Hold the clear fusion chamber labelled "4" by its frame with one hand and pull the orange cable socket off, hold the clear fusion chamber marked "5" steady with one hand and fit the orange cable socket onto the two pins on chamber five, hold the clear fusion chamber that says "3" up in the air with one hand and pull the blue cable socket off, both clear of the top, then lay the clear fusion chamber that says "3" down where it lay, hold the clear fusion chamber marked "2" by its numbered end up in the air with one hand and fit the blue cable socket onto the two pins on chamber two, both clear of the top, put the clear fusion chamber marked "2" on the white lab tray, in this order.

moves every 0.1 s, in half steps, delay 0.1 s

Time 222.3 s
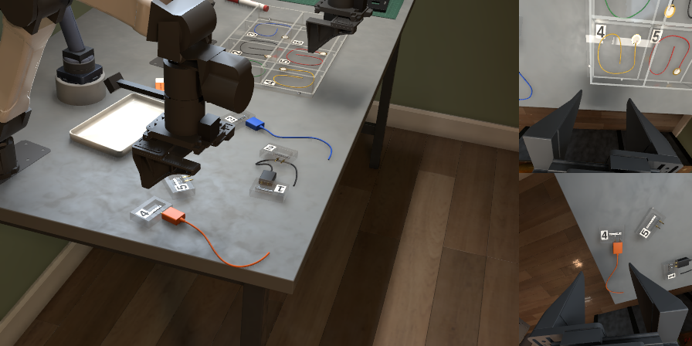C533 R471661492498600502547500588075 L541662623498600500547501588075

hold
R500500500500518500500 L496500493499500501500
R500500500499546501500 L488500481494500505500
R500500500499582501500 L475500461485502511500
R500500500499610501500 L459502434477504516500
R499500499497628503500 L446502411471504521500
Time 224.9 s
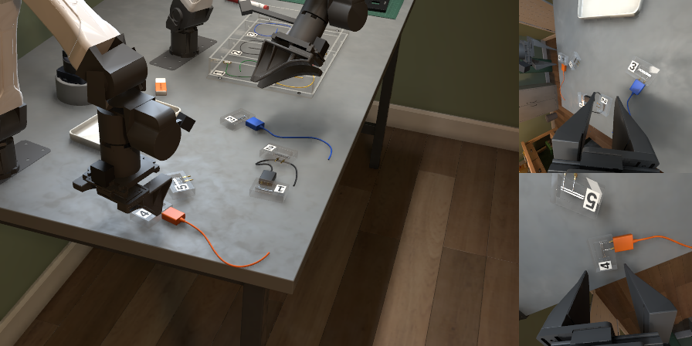C533 R464682496498600500581502441060 L509661573456574450539567564034

R499532499
hold
hold
R499506501501500501460
R499506501501500501460
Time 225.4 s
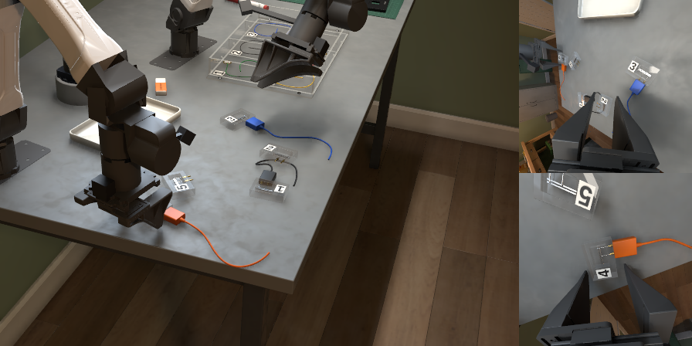C533 R464687496499600500581501441056 L509661573456574450539567564034

R497504500500502500460
R499504499500502500490
R499504499500502500490
R499504499500500500490
hold
R499504501
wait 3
R499494499 L494502487496500504500
R499480501 L486502472493504507500
R500454503501500499500 L471502448485508513500
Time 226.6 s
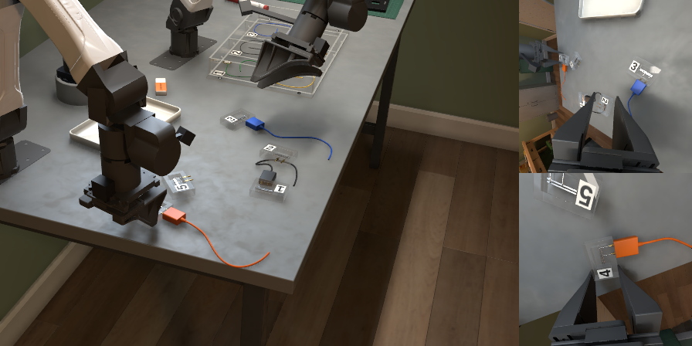C533 R464687496498600500581502441039 L508661572455573449539568563034

R503428506502502496500 L458500427482510519500
R504416529508502490500 L449498408475514523500
R499418550515506487500 L444496400472516526500
R493432576522506483500 L441498394470516527500
R493442587527508479500 L440498392470516527500
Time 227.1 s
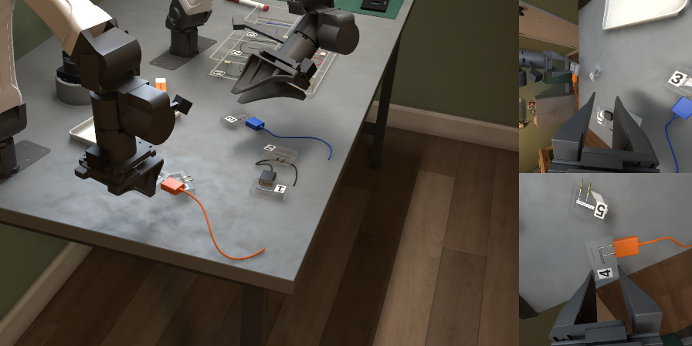C533 R463674502502600506579502439039 L499661556440557444533581548034

R492456580524506481500 L439498391470516527500
R491470562519506488500 L440498392470516527500
R495482537512504492500 L443500398470516527500
L446500408473516524500
L457500429479514519500
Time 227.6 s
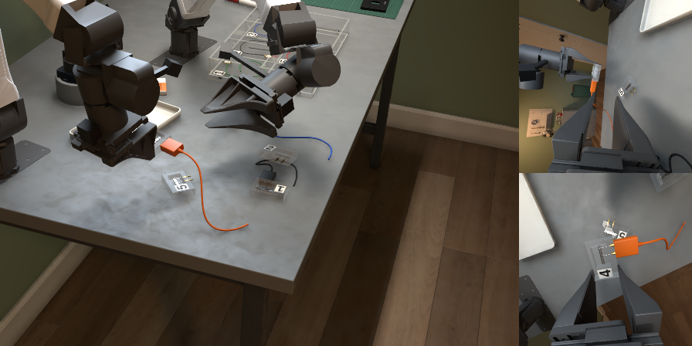C533 R462667514513597518577502436039 L486660534425531442519595526034

L468498450485510513500
L480498472
hold
hold
hold
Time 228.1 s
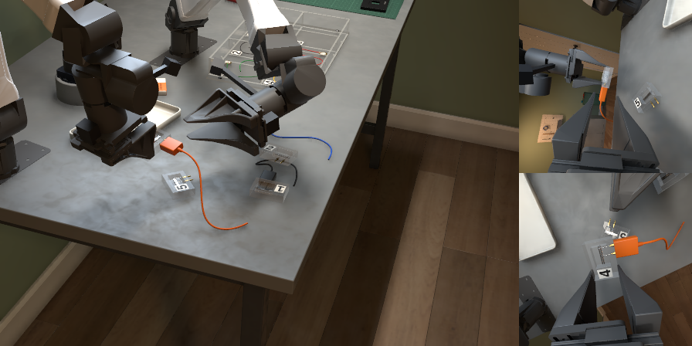C533 R462667515513597519577502436039 L481660526420521444514597518034

L495502486
L490506474497500500500
L483510461497498497500
L477514456497496494500
L472514458
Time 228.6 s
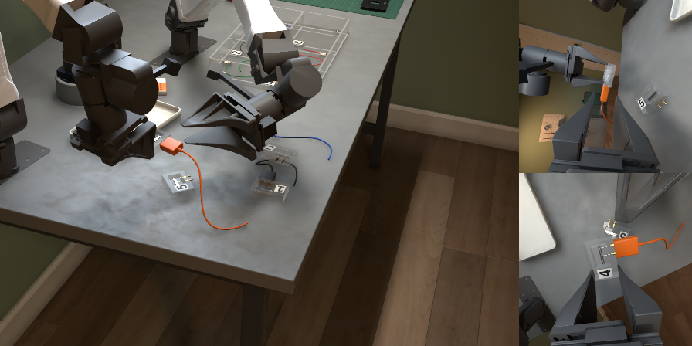C533 R462667515513597519577502436039 L479661522421521443514598517034

L469512466
L473512473
L478510482500500500466
L486508488
hold
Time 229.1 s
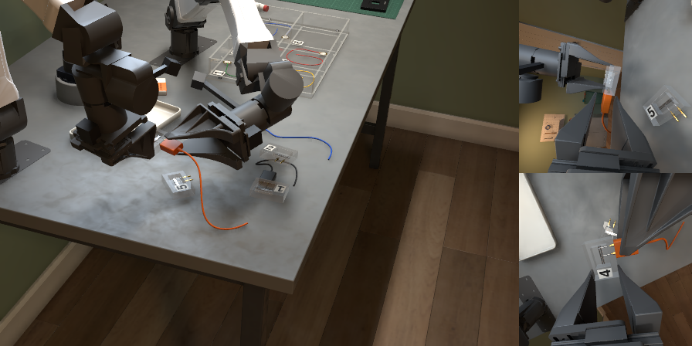C533 R462667515513597519577502436039 L474663516421522442515597516019

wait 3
R476500522508494509500 L519500488497492494500
R454502536513490518500 L542500481493484490500
R431500552521486527500 L557502473492478485500
R409500569528482537500 L578504467490470480500
R385496585533478546500 L601502460487462474500
R371494596539476551500 L618502455486456472500
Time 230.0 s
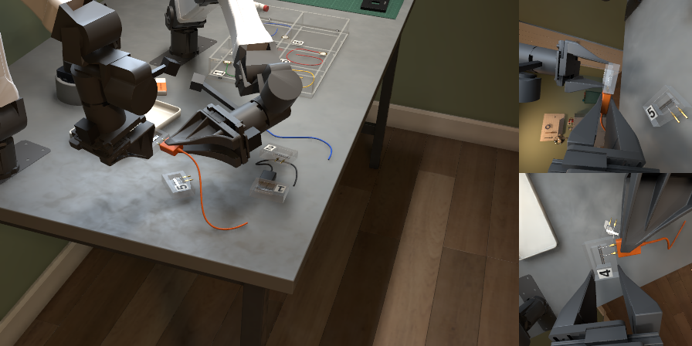C533 R460667516510597520578505437039 L476664515424523440516597516012

hold
R462490529513494515500 L545490484493484490500
R495492507 L502488490496498496500
hold
hold
